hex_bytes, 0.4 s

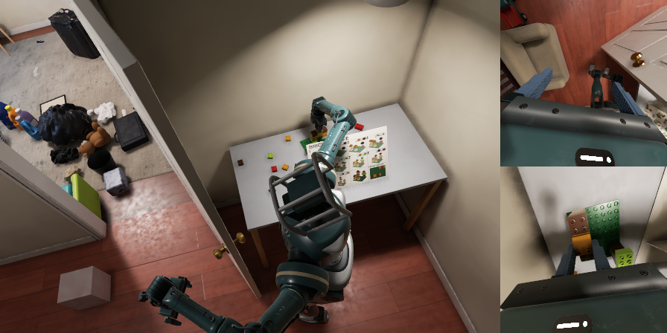R 182 1518 1249, 0 100 0, 34 0 -94, 30. L -396 1134 225, 0 100 0, 20 0 98, 110. Base. Camera 1625, -12 82 55, 99 14 0

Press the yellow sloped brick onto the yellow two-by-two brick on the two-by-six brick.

8077FC863800800800FFF800800800800800800000800800800
